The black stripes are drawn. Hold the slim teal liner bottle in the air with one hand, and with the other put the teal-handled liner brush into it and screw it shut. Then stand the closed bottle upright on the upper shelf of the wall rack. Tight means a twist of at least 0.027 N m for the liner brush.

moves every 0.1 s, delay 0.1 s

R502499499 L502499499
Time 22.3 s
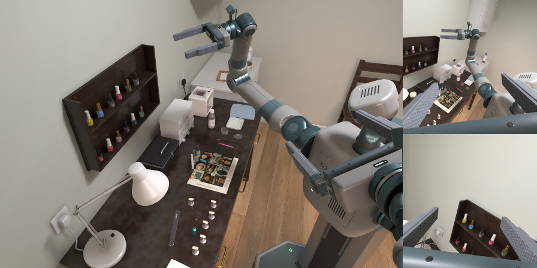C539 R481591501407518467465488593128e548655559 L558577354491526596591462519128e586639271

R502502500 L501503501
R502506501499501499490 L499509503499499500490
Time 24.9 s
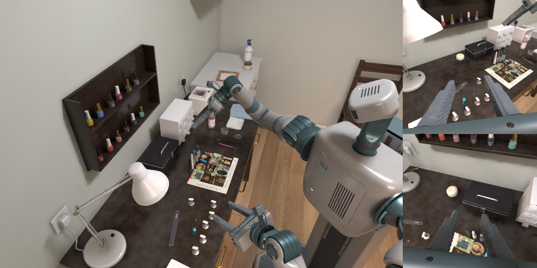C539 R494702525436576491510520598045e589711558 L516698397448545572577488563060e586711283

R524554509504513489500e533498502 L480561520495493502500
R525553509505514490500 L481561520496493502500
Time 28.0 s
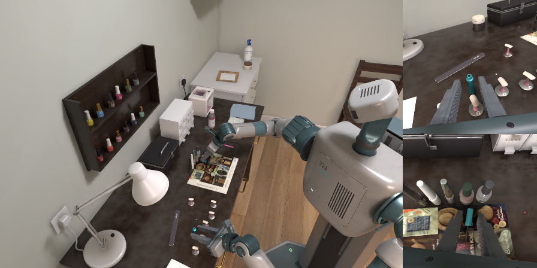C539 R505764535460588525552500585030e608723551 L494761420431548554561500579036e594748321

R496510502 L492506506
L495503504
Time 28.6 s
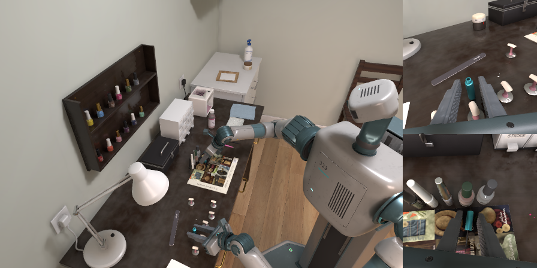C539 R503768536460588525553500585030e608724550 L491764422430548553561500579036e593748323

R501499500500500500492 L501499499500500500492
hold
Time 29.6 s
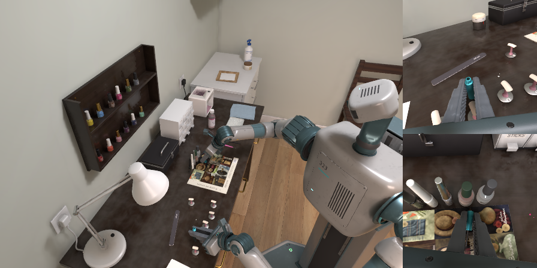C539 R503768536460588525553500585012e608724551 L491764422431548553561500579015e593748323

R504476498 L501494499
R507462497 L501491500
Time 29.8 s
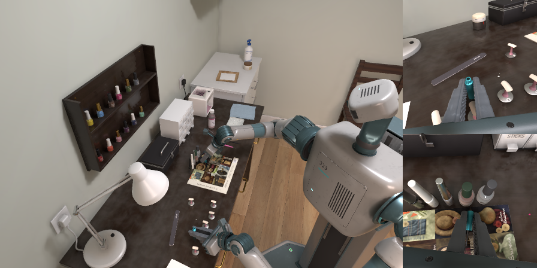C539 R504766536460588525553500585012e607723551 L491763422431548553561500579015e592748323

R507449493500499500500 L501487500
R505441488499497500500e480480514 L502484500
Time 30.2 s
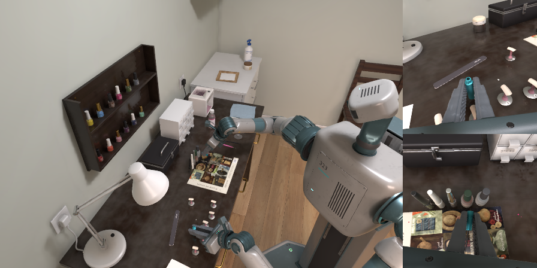C539 R505748533459588523551501586012e602717555 L491759422431548553561500579015e591747323

R478455456496481500500 L500474498e488489494
R471463449495477500500 L500472496500501500500e486486491
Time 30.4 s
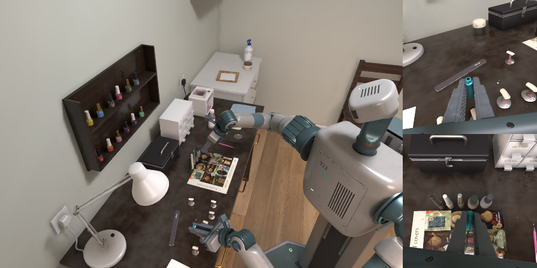C539 R503739527457588518543503590012e594713558 L491755422431548553561500579015e589745322

R468469444494474501500 L499471494500502500500
R467472442493473502500 L500471492501503500500
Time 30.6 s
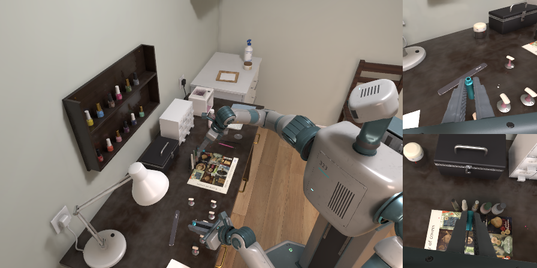C539 R497733518455589509530505595012e585709559 L490750421431548554562500579015e587742320

R469473440493474503500e458477504 L499471490500503500500
R471474439493475505500e460475502 L499471489500504500500
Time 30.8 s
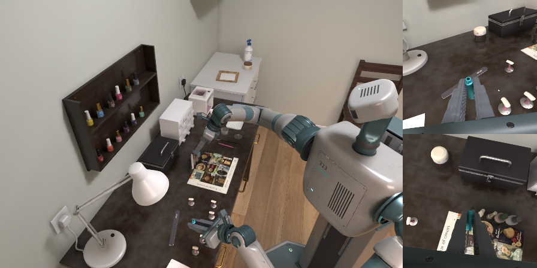C539 R491729508454589498514509599012e577705560 L490746420432548555563500578015e585740318

R474474437493476507500e464476501 L499472489500504500500
R477475435492476508500e467478499 L499473487500504500500
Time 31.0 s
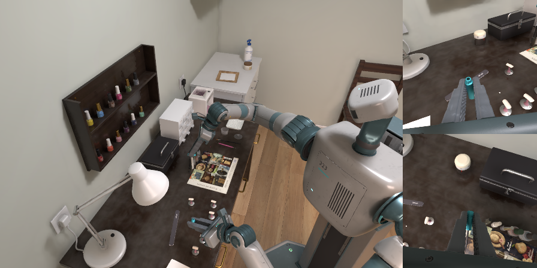C539 R486724497453587488499513599012e570700560 L490741418433548556565500576015e582736315

R480475434492477510500e470479498 L499473486500504501500
R483476432491478512500e473479497 L498473486500504500500
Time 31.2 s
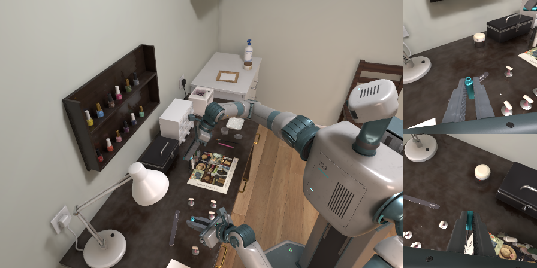C539 R481720486451584478484516597012e564695560 L489736416434548558566500575015e580732311

R486476431491479513500 L498473486501504500500
R489477430490480514500 L498473486501504500500
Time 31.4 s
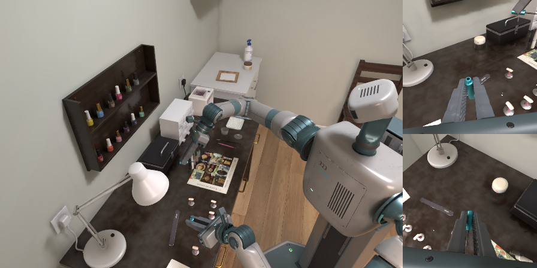C539 R478716474449580468470519594012e559691559 L489731413436548560568500573015e579729308

R493476431489481516500 L499474485500504500500
R496475432487482517500e482483496 L498474485500505500500
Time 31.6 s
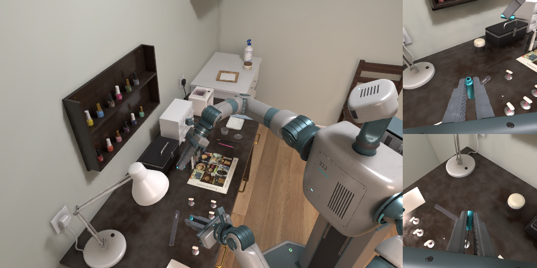C539 R476712462447574457458521588012e554687559 L488727411437548561570500572015e578725305

R500473434486483519500e485485497 L498474485500505500500
R503473437485484519500 L498475484500505500500
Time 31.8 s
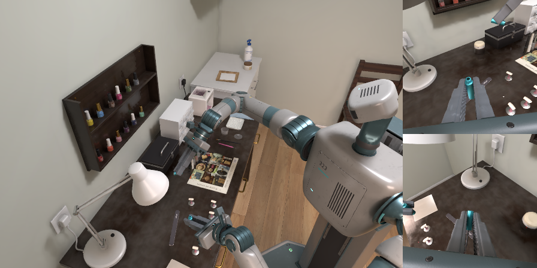C539 R475708450445565447447522582012e551683558 L488723408439548563572500570015e576721302

R506473441484485519500 L498475484500505500500
R509472445483485519500 L498475483500505500500
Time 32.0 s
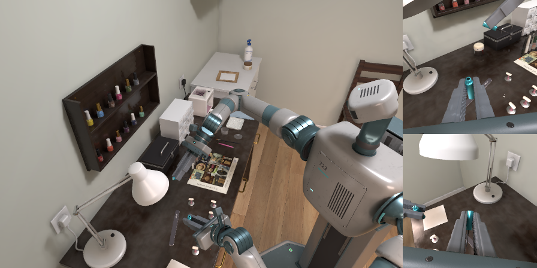C539 R475704439444553437437522574012e548681557 L487718405441548565574500567015e575717299

R512471449482486519500 L498476482500505500500
R515471452482487519500e495551482 L498476482500506501500
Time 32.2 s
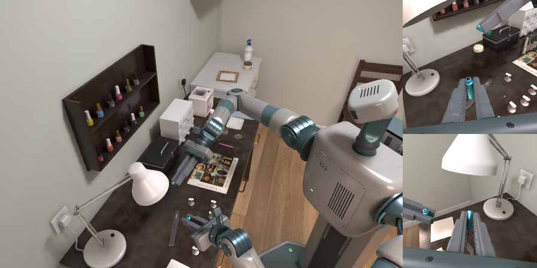C539 R476699430445541427428521567012e547685555 L486714402443548566576500565015e575713296

R517471455482488519500e496560476 L498478481500506501500
R519471457481489519500e498561474 L498479481501505500500
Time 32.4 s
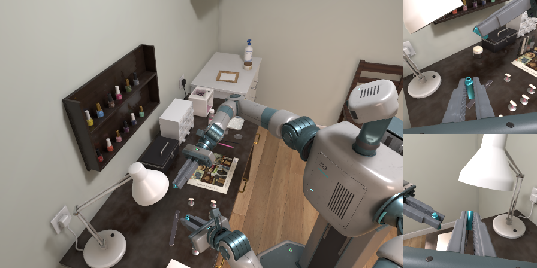C539 R479694422447526420421519559012e546696552 L486710399445548568578500562015e575709293

R520471460481489519500e499560470 L498481483501505500500
R520471461481489519500e499559466 L498484485500504500500
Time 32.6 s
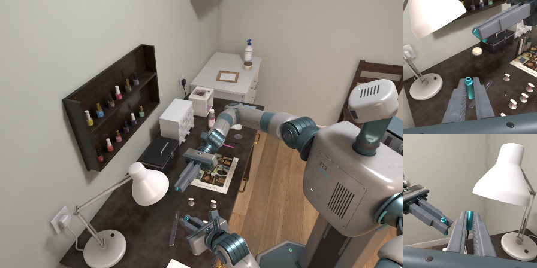C539 R482690414450511414416516551012e546706547 L485707396447548570580500560015e575706291

R520471463481490519500 L499486488500504500500
R521472464481490518500 L500489490500503500500
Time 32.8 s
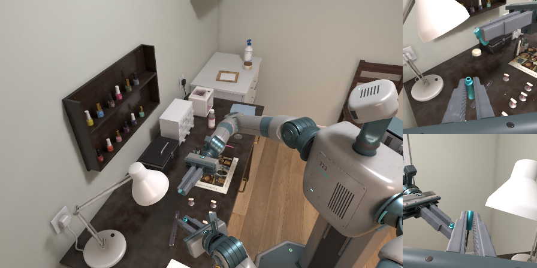C539 R485685407455496411411511544012e546717540 L485704393449548572582500558015e575704290

R519475468483491516500 L500491492
R516480475487493513500 L500494494
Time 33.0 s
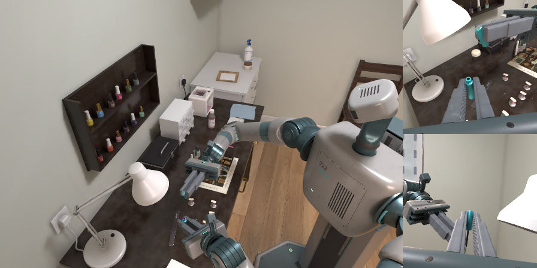C539 R488680401462481410408506538012e544723534 L484702392451548573583499556015e575702289

R511486484492495509500 L501496497500501500500
hold
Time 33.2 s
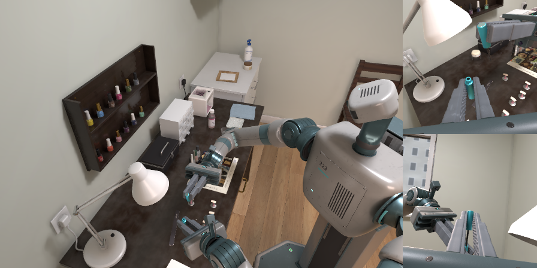C539 R490677397467471410406502534012e543726530 L484702391451548573583500556015e575702289

hold
R502499499
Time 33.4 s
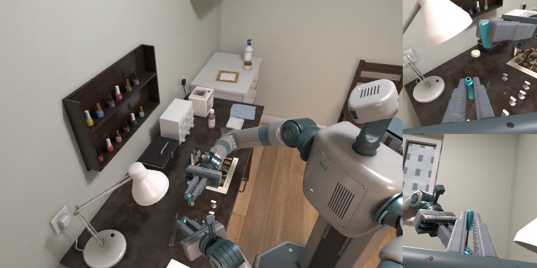C539 R491676395470469410405500532012e542725530 L484701391452548573583499555015e575702289

L501499499
hold
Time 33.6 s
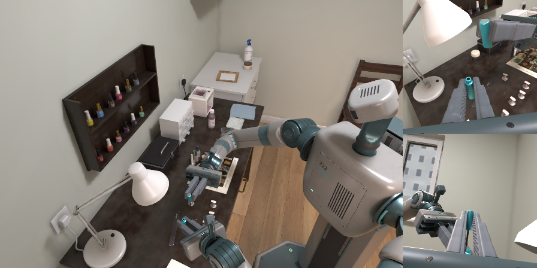C539 R491676395470469410405500532012e542725530 L484701391452548573583500555015e575702289

hold
R501499498499500500507
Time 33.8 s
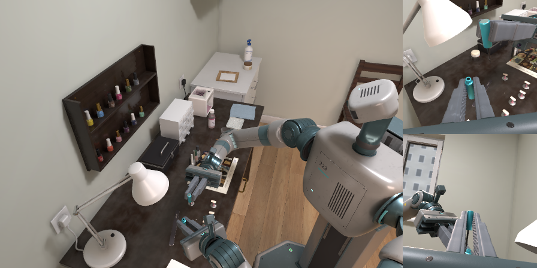C539 R491676395470469410405500532012e542725530 L484701391452548573583500555015e575702289

R500499497498500501500
R498500494496500501500
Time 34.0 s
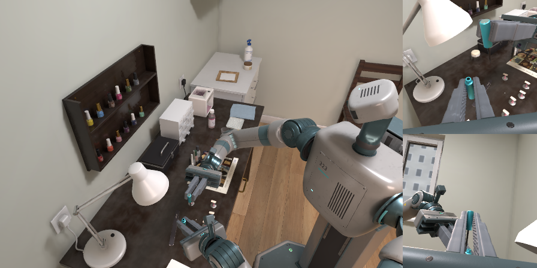C539 R491676395470468410405500532012e542726529 L484701391452548573583500555015e575702288

R495500491495500502500
R493500487493500502500
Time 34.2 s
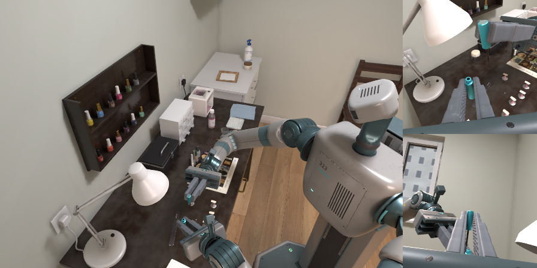C539 R490676394470466411405500532012e541728527 L484701391452548573583500555015e575702289

R492500485492500503500
R493501485492500502500
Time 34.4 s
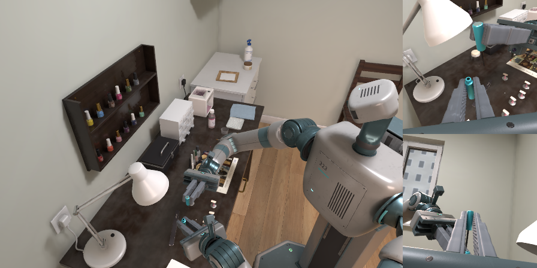C539 R489676392471462412405500532013e541731523 L484701391452548573583500555015e575702289

R494501487493500502500
R496500491495500501500e495507486
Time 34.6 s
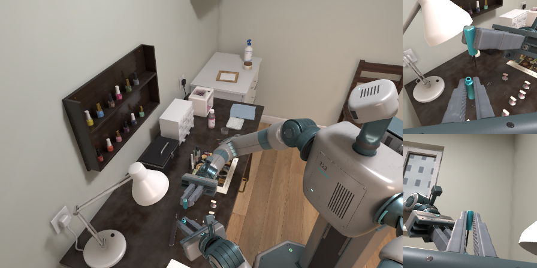C539 R487676389471457415405500532013e540734519 L484701391452548573583500555015e575702289

R498500494497500501500
R499501497
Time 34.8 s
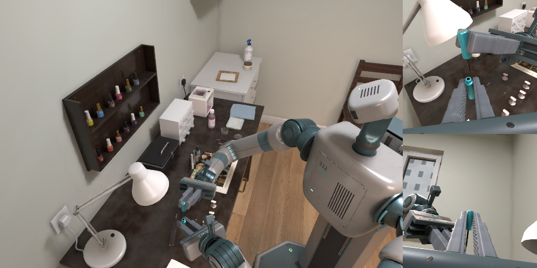C539 R486677388472454416405501532013e539735517 L484701391452548573583500555015e575702289

R501503498
R501505499
